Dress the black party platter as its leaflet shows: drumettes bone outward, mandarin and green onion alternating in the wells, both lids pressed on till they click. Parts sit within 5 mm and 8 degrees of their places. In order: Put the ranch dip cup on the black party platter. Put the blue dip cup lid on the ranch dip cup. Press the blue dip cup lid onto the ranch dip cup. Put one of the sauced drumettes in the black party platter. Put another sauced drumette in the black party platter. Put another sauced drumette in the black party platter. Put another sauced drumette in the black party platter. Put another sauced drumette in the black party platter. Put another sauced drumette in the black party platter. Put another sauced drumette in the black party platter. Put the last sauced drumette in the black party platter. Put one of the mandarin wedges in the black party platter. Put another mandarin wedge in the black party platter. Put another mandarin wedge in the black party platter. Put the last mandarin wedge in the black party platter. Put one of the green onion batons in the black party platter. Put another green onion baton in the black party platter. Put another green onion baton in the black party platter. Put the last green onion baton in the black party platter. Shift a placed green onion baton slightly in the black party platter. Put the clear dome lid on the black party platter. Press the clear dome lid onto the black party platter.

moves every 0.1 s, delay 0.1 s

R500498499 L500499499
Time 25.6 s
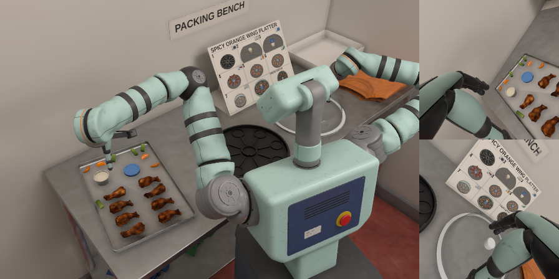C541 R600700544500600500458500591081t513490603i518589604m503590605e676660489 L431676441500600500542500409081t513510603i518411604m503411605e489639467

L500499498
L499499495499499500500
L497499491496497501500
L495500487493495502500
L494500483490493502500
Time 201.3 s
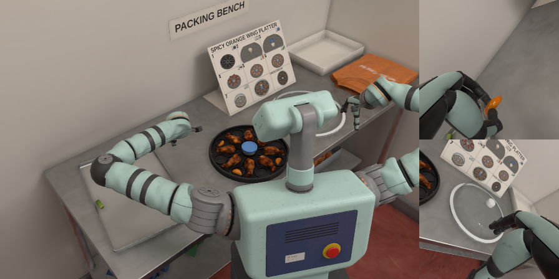C541 R621708516500600500481500598081t513490603i518589604m503590605e674653437 L464739523494600508548510413001t514472590i516453592m506463553e430693444

L563499519501521499500
L563499519501520499500
L563498519501520499500
L563499519501521499500
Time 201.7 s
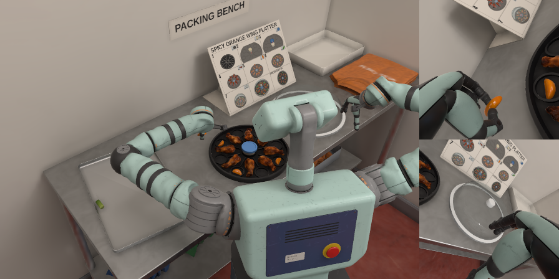C541 R621708516500600500481500598081t513490603i518589604m503590605e674653436 L495739534498600509515509402001t515472590i516454592m506463553e441699460

L563499519501521500500e537507532
L563500520501521500500
L563501520501521499500
L558503518501520499500
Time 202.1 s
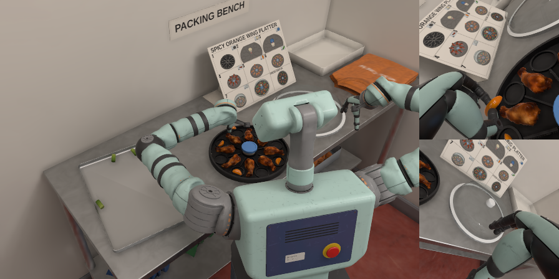C541 R621708516500600500481500598081t513490603i518589604m503590605e674653436 L524739542501600509484509402001t515472590i516454592m506463553e457702474

L551505516501517499500
L539505512501513499500
L525504507501509499500
L513502503501505499500
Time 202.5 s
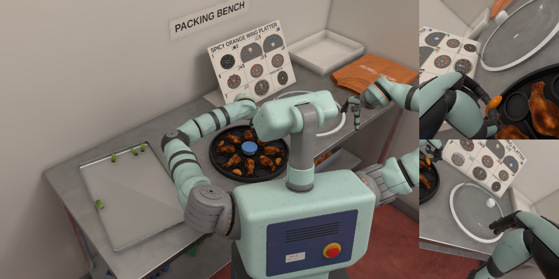C541 R622708516500600500481500598081t513490603i518589604m503590605e674653436 L546742550503600508459509409001t515472590i516454592m506463553e474705482

L504500501t500496499i501505498
Lt500498499i501503498
Lt500498500i501503499m500500501
Lm500500502
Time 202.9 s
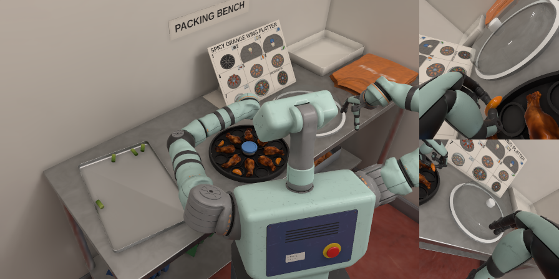C541 R621708516500600500481500598081t513490603i518589604m503590605e674653436 L550743551504600509455510411001t514472590i516454592m506463553e477706483

L499502499m500500503
L499510499i500503498
L499516499
L499518499
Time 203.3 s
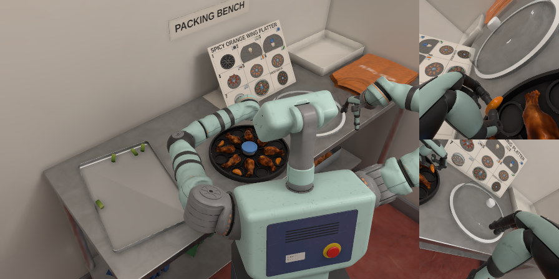C541 R622708516500600500481500598081t513490603i518589604m503590605e674653436 L550745551505599509455510411002t514472591i516453592m506463556e477707482

L499516499
L499512499
L499506498t500499499i500501499
Lt500499500i500501500
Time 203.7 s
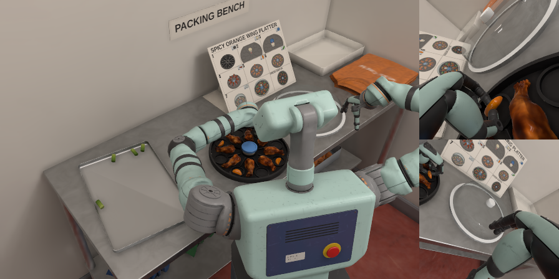C541 R621708516500600500481500598081t513490603i518589604m503590605e674653436 L550752551504599509455510411002t514472591i515454592m506463556e478712482

Lt500501500i500499500
Lt500502500i500498500
Lt500503500i500497500
Lt500503500i500497500
